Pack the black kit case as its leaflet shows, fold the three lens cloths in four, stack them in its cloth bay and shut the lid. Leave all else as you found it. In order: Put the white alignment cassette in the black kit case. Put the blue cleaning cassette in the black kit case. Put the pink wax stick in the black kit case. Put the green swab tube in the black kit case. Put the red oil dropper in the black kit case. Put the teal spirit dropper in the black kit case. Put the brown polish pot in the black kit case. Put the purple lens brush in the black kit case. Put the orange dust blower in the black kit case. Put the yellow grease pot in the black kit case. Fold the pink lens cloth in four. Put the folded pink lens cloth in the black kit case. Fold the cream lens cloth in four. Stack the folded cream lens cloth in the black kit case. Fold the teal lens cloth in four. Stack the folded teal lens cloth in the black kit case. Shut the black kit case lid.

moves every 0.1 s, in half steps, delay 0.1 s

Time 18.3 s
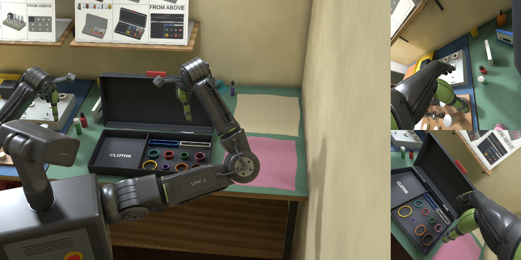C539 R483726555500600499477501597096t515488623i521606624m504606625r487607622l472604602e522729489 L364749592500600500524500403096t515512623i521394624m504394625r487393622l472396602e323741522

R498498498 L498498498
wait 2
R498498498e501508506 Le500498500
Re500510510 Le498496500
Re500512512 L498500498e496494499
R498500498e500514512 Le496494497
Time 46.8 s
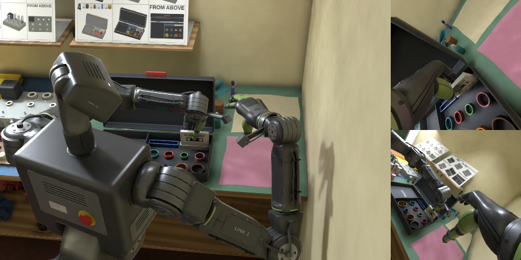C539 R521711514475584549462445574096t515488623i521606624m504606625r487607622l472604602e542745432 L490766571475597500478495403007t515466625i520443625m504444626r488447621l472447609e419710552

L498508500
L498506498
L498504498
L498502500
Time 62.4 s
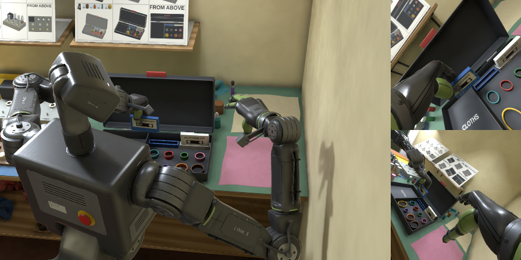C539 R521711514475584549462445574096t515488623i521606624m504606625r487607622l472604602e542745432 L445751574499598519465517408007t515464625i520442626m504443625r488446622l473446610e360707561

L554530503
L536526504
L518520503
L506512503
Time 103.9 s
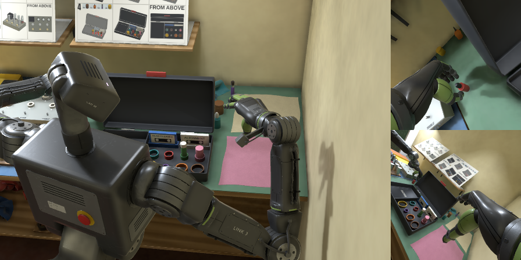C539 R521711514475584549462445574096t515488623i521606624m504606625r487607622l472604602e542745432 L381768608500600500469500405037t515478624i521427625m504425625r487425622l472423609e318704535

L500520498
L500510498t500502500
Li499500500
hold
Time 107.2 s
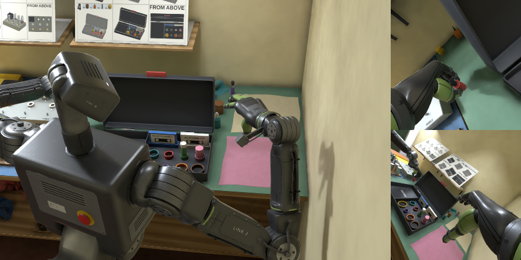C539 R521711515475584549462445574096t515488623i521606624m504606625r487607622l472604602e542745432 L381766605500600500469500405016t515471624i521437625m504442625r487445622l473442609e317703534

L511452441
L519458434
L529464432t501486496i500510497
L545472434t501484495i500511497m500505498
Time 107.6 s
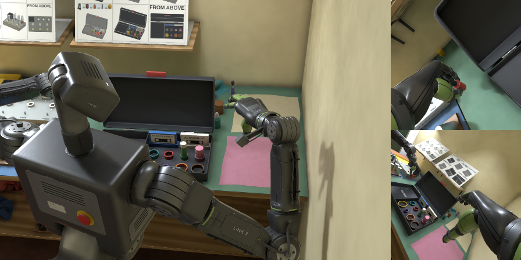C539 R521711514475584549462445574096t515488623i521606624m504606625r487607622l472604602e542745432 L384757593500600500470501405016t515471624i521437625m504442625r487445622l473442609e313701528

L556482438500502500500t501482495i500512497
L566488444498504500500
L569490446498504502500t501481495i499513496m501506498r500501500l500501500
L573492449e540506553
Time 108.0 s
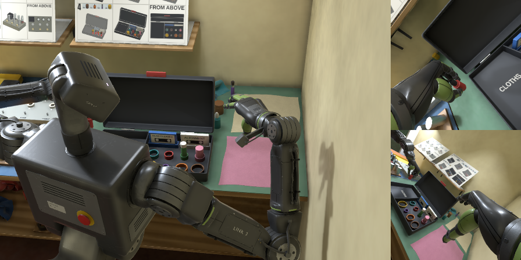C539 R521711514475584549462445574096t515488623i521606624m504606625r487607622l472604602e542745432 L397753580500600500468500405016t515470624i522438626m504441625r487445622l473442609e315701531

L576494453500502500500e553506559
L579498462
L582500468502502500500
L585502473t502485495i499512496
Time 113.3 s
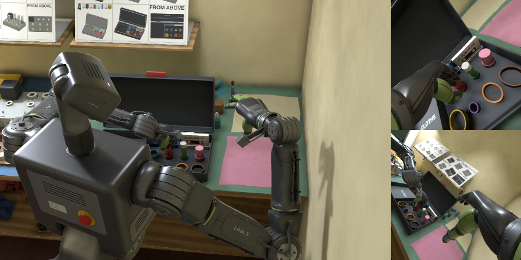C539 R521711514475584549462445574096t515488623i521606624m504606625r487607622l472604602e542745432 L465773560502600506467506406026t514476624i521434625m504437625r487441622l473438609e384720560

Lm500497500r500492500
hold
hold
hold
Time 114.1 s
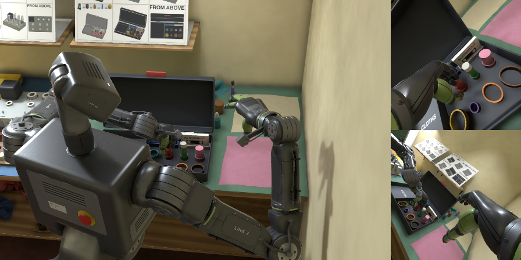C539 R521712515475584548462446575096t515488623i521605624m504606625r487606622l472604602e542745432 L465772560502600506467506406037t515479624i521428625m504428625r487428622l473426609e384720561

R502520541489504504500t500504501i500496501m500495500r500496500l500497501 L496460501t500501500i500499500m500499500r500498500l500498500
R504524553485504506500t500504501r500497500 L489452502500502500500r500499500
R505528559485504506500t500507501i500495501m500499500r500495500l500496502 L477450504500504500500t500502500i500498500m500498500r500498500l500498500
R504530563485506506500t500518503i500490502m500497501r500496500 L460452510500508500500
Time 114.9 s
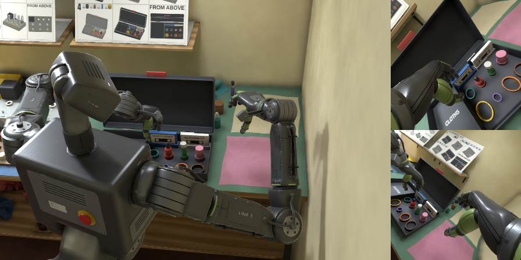C539 R523724538470590531471461587080t515500625i521594626m504597625r488596622l472596607e544741447 L451755564502600506458506410044t515483624i521424625m504424626r487423622l473421609e369709562

R504530561483506505500t500503500i500496500m500495500r500495500l500498501 L414466519500518500500t500503500i500497500m500497500r500497500l500497500
R504530561485506506500t500504500m500495500r500495500l500497501 L416470517500520498500l500498500
R504530561485506506500t500504500i500497500m500495500r500495500 L417472511500522498500t500502500i500498500m500498500r500498500l500498500
R504530561485506506500i500496500m500495500r500495500l500497501 L418476503503526496500
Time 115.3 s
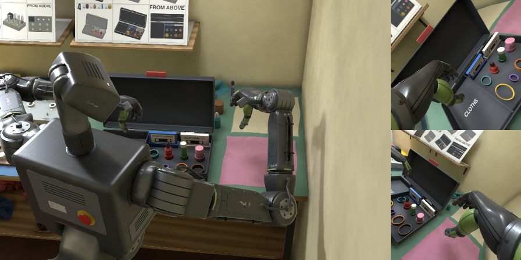C539 R525732551467592520476471593073t515503625i521591626m504591625r488590622l472592608e543739459 L433749568504600505445506416049t515485624i522421625m504421626r487420622l473418609e344704556

R506530562485506506500t500503500i500496500m500495500r500495500l500494501 L419478499505530495500t500502500i499498500m500498500r500499500l500499500
R506532562485504506500t500503500i500496500m500495500r500495500 L420482495505530495500r500499500l500499500
R506532562485504506500t500509500i500496500m500495500r500495500l500494500 L420482493503532494500i500498500r500498500l500498500
R506532562485506506500t500503500i500496500m500495500r500496500l500496500 L420484491503532494500l500499500
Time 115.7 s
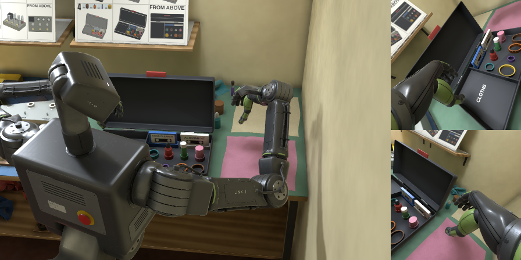C539 R526739565462592510480482596064t515507625i521586626m504585626r488584622l473585609e539736471 L416744568508599507429511430053t514487624i521419625m504419626r487419622l473417609e321701539

R507530560485506506500t500508500i500496500m500495500r500495500l500496500 L424482494505532495500t501501500m500499500l500499500
R505526556485506506500t500503500i500496500m500495500l500497500 L430482495507530495500
R507522548487506504500t500504500i500495500m500495500r500497500l500497500 L440484495505524495500
R505516531491504503500t500504500i500495500 L459490493503518496500t500501500
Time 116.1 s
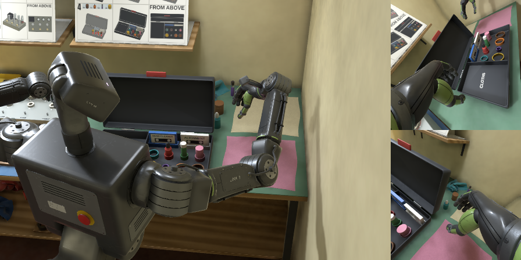C539 R527745577458591500484493599051t515514625i521581626m504579626r488578622l473580609e534730484 L400741567514599508416516448054t515488624i521418625m504418626r487418622l472415609e307698518

R503510517t500505499i500497499 L476494496502512498500
R503504507t501514498i500493499m500496499 L490496496
Rt500501500i500499500m500500499
Rm500501500
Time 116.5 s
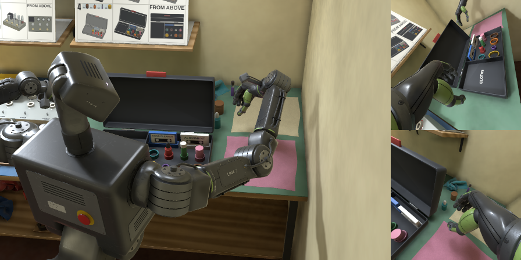C539 R527748581458591498486495599037t516523624i521574625m504574625r488577622l472579609e531726490 L396740566516598508413518455055t515488624i521418625m504418626r487418622l472415609e304697511

hold
hold
hold
Rt500499500 L503498496
hold
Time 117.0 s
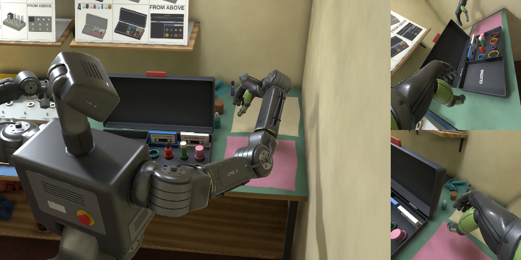C539 R527748581458591498486495599043t515518625i521576625m504576625r488577622l472579609e531726490 L396740566516598508413518455055t515488624i521418625m504418626r487418622l472415609e304697511

L503498496
L503498496
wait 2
R500498498
Re515484494
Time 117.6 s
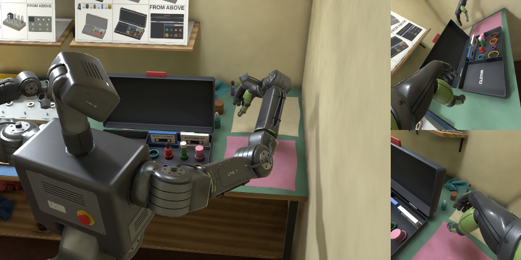C539 R527748581458591498486495599044t515517625i521576625m504576625r488577622l472579609e531726490 L396740566516598508413518455055t515488624i521418625m504418626r487418622l472415609e304697511

Re526472488
R503496496e527470486
Re522472489
Re522468491
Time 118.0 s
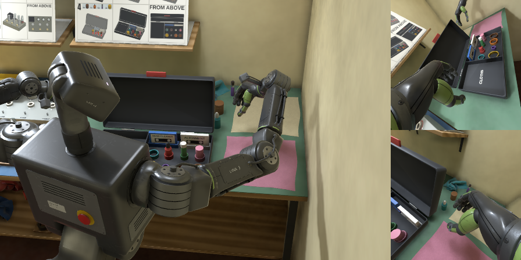C539 R527748581458591498486495599044t515517625i521576625m504576625r488577622l472579609e535722487 L396740566516598508413518455055t515488624i521418625m504418626r487418622l472415609e304697511

Re520466491
Re515470492
Re513470494
Re512466498
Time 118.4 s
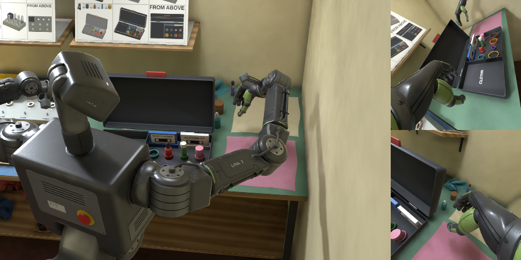C539 R527748581458591498486495599044t515517625i521576625m504576625r488577622l472579609e539715485 L396740566516598508413518455055t515488624i521418625m504418626r487418622l472415609e304697511

R500496498e511462498
Re508464499
Re506466501
Re504466503
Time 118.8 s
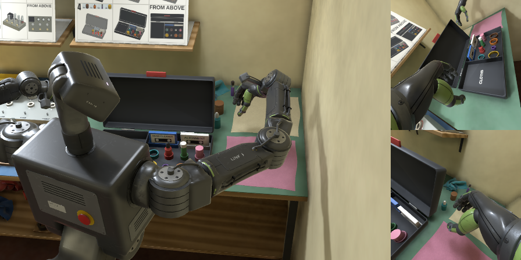C539 R527748581458591498486495599044t515517625i521576625m504576625r488577622l472579609e542707484 L396740566516598508413518455055t515488624i521418625m504418626r487418622l472415609e304697511

R498498498e501468504
Re500470502
Le501502504
hold
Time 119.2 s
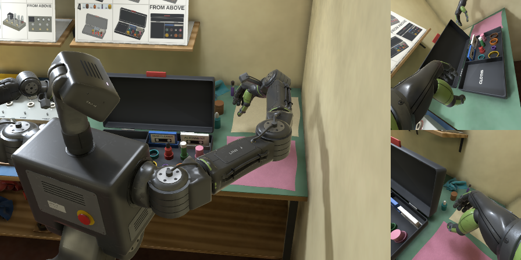C539 R527748581458591498486495599044t515517625i521576625m504576625r488577622l472579609e542700484 L396740566516598508413518455055t515488624i521418625m504418626r487418622l472415609e304696511

R501500496
hold
hold
hold
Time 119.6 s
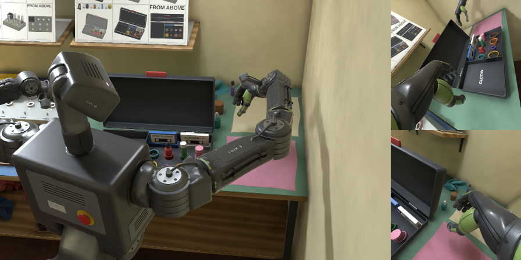C539 R527748581458591498486495599044t515517625i521576625m504576625r488577622l472579609e542700484 L396740566516598508413518455055t515488624i521418625m504418626r487418622l472415609e304697511

R503498496 L502498498500502500500
R505498495500502500500 L504498499 B500500502
R507498491 L506498499 B500500504
R508498489 L508498499500502500500 B500500505
R510498487500502500500 L511498498 B500501506
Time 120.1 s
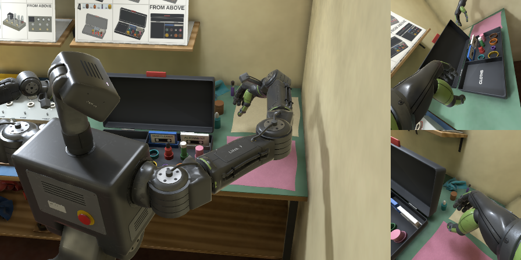C539 R528748581458591498486495599044t515517625i521576625m504576625r488577622l472579609e543700484 L396740566516598508412518455055t515488624i521418625m504418626r487418622l472415609e304697511

R514498486 L512498498500502500500 B500501507
R517496484500504502500e510492489 L514498500500504500500 B500501508
R519498483500504502500 L516498501500504500500 B500500509
R521498481500504500500 L518496501502504500500 B501500511
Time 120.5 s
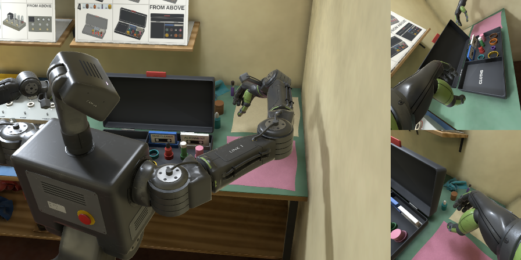C539 R527748581457590498486495599044t515517625i521576625m504576625r488577622l472579609e544700484 L396740566516598507412517455055t515488624i521418625m504418626r487418622l472415609e304698512

R522498479500506500500 L520496501502506500500 B501501512
R526498478500506500500 L522498501500506500500 B500501513
R526498476500506500500 L524498502500506500500 B500501514
R527498472500506500500 L524498502500506500500 B500501516
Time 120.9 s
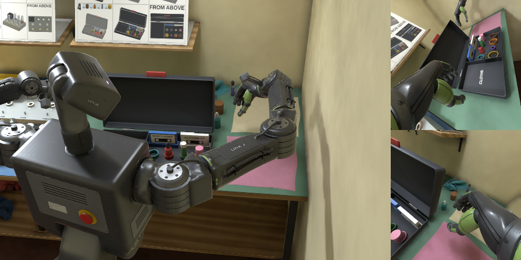C539 R528748581457590498486495599044t515517625i521576625m504576625r488577622l472579609e546699483 L396740566516598507412517455055t515488624i521418625m504418626r487418622l472415609e303698513

R531498470500506500500 L528498502500506500500 B500501517
R533498471500506500500 L530498503500506500500 B500501517
R535498469500506500500 L530498503500506500500 B501501518
R535498469500508500500 L532498503500508500500 B501501519
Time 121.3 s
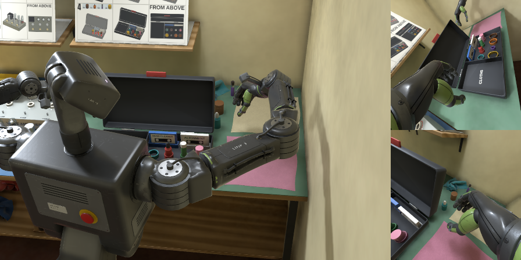C539 R527748581457590498486495599044t515517625i521576625m504576625r488577622l472579609e548699483 L396740566516598507412517455055t515488624i521418625m504418626r487418622l472415609e303699513

R536498467500508500500 L534498503500508500500 B501501520
R538498466500508500500e520492463 L534498503502508500500 B500502520
R540496464500508500500 L534498503502508500500 B500502521
R540496462500508500500 L536498504500508498500 B500502522
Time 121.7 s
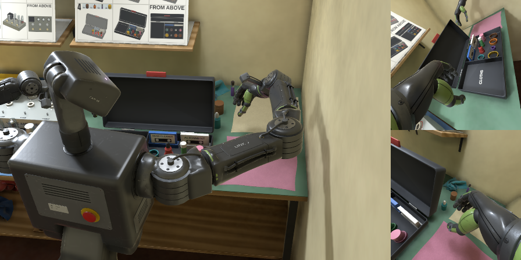C539 R528748581457590498486495599044t515517625i521576625m504576625r488577622l472579609e550699483 L396740566515599508412517455055t515488624i521418625m504418626r487418622l472415609e302700514

R540498462500508500500 L538498504500508498500 B501501523
R542498462500510500500 L540498504500510500500 B501501523
R544498462500510500500 L540498504500510500500 B501501524
R545498461500510500500 L540498504500510500500e522498538 B500502524
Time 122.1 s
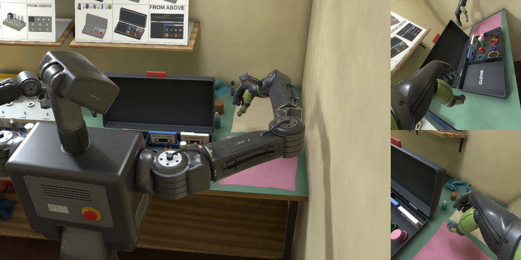C539 R527748581458591498486495599044t515517625i521576625m504576625r488577622l472579609e551698483 L396740566516598508412517455055t515488624i521418625m504418626r487418622l472415609e302701515

R543498458500508500500 L538498504500510500500e524496538 B500502525
R545498459500510500500e515494456 L538498504500510500500e524498538 B500502525
R543496458500510500500 L540498502500510500500 B501502525
R545496459500510500500 L542498505502510500500 B501502525
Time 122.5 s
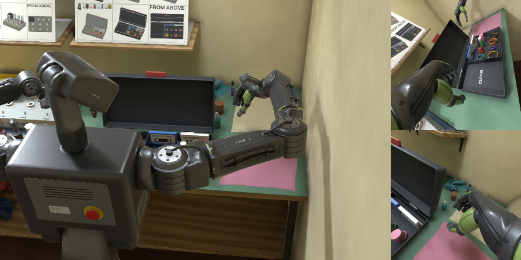C539 R527748581457590498486495599044t515517625i521576625m504576625r488577622l472579609e552698483 L396740566515599507412517455055t515488624i521418625m504418626r487418622l472415609e302700514

R545500459500510500500 L541498507500510500500 B501501525
R545498459500508500500 L540498506500508498500 B500501525
R547498459500508500500 L540498504500510498500 B500502525
R545498459500510500500 L540498502502510500500 B500502525
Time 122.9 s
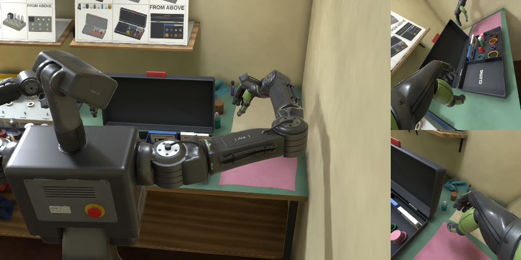C539 R527748581457590498486495599044t515517625i521576625m504576625r488577622l472579609e552698483 L396740566515599507413517455055t515488624i521418625m504418626r487418622l472415609e303701514

R543496460500510500500 L538498504502510500500 B501501524
R543496460500510500500 L540498506500510500500 B501501524
R543498460500510500500 L540498506500510500500 B501502524
R542498462500510500500 L538498504500508498500 B500502524
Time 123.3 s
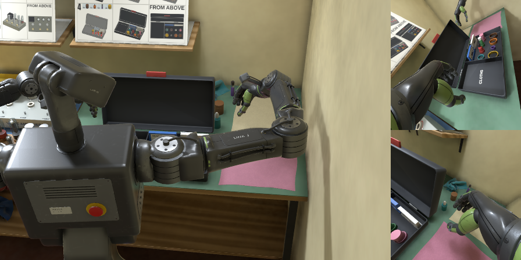C539 R527748581457590499486495599044t515517625i521576625m504576625r488577622l472579609e552698483 L396740566515599508412517455055t515488624i521418625m504418626r487418622l472415609e303702513

R540496462500508500500 L536498502500508498500e524498528 B500502524
R539496460500508500500 L536498502500510500500e526494530 B500501523
R538498462498508500500 L536498504502510500500 B501501522
R540498466498508500500 L536498506500508500500 B501501522
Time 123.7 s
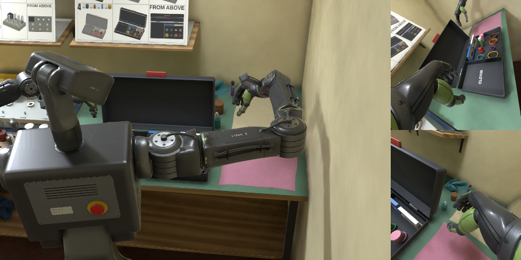C539 R527748581457590499486495599044t515517625i521576625m504576625r488577622l472579609e551699483 L396740566515599508412517455055t515488624i521418625m504418626r487418622l472415609e304701511

R538498467500508500500 L534498505500508500500 B501502521
R534498467500508500500 L530498503500508498500 B500502520
R534496467500508500500 L528498502500506498500 B500501519
R532496467500506500500 L528498502500506500500 B500501519
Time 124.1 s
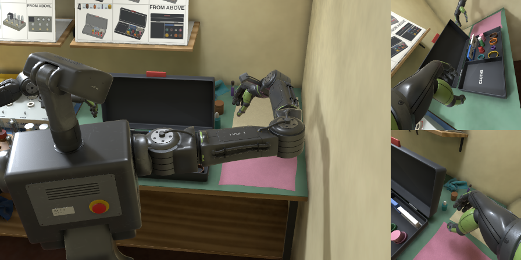C539 R527748582457590498486496599044t515517625i521576625m504576625r488577622l472579609e550699484 L396740566515599507412517455055t515488624i521418625m504418626r487418622l472415609e305702510

R533498469500506500500 L530498503502508500500 B501501518
R531498472500506500500 L526498502502508500500 B501501517
R526496476500506498500e502508472 L522498503500506500500e509502509 B500501515
R524496475500506498500 L522498503500504500500e519496519 B500501514
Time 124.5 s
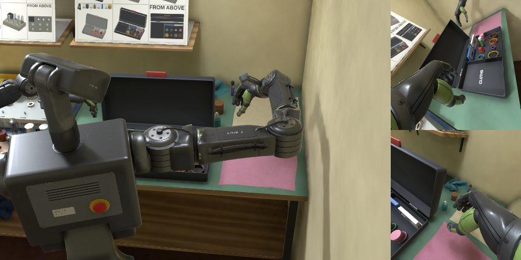C539 R527748582457590498485495599044t515517625i521576625m504576625r488577622l472579609e549699484 L396740566515598508412517455055t515488624i521418625m504418626r487418622l472415609e306703508

R524496475500506500500 L520496499500504500500e518498517 B500501514
R522498477500506500500e501502480 L520496499500506500500e514500514 B500501513
R519500483 L516500503e514498514 B500501511
R517498482500504500500 L514500500500504500500 B501501510
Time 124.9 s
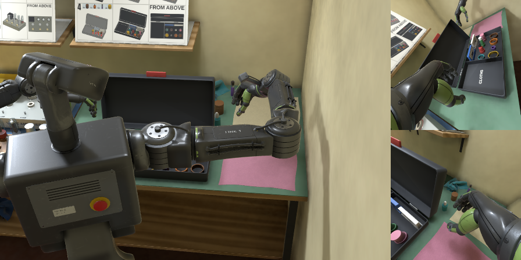C539 R527748582458591498485495599044t515517625i521576625m504576625r488577622l472579609e548700484 L395740566515599508413517454055t515488624i521418625m504418626r487418622l472415609e306702507

R515494484 L514496500 B501500509
R512496486500502500500 L512498500500504498500 B500500508
R512498490500502500500 L508498499 B500500506
R508498489500502500500 L506498499500502500500 B500501505
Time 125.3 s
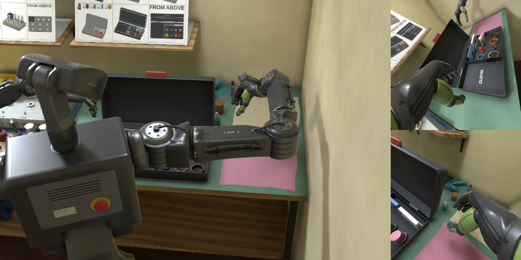C539 R526748582458591498485496599044t515517625i521576625m504576625r488577622l472579609e547701484 L396740566516598508413517454055t515488624i521418625m504418626r487418622l472415609e307702506

R506496491500502500500 L504498499 B500501504
hold
R501498496 L500498498
hold
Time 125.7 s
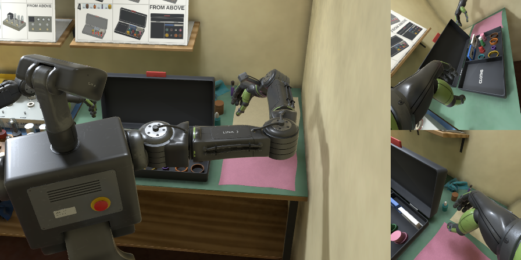C539 R526748582457590498485496599044t515517625i521576625m504576625r488577622l472579609e546701485 L395740566516599508413517454055t515488624i521418625m504418626r487418622l472415609e307702506

hold
hold
hold
R496500501
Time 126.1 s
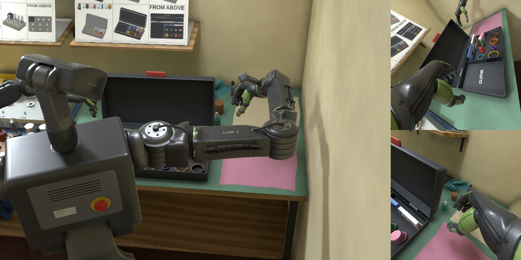C539 R527748582457590498485496599044t515517625i521576625m504576625r488577622l472579609e546701484 L395740566515599508413517454055t515488624i521418625m504418626r487418622l472415609e307702506

R491504509
R485512520498498502500
R479518529498496502500
R474522536498496502500
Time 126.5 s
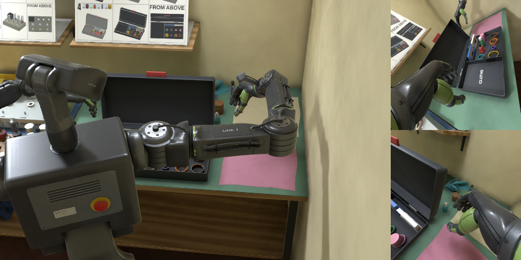C539 R525750585457590496484496599044t515517625i521576625m504576625r488577622l472579609e546701487 L395740566515599508413517454055t515488624i521418625m504418626r487418622l472415609e307702506

R471526540498496502500
R469528544498496502500
R471526542497496504500
R474524538497496504500
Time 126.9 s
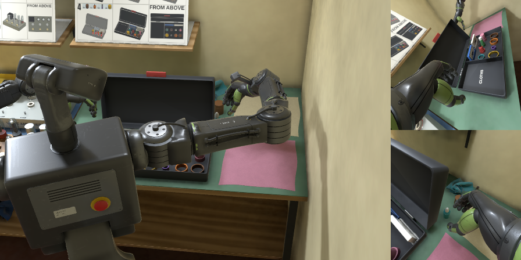C539 R518756594455589493481498598044t515517625i521576625m504576625r488577622l472579609e544700499 L395740566515599508413517454055t515488624i521418625m504418626r487418622l472415609e307702506

R477520531498498502500
R482514522498498500500
R490506513
R493500505
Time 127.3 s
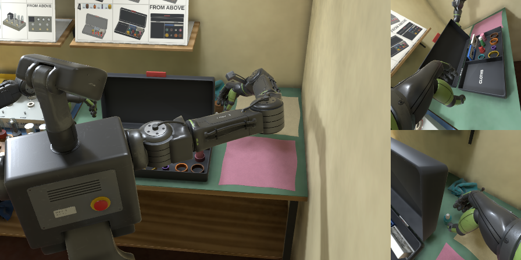C539 R514761601454588490479500598044t515517625i521576625m504576625r488577622l472579609e541700509 L395740566516599507413517454055t515488624i521418625m504418626r487418622l472415609e307702506

hold
hold
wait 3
R497496495
hold
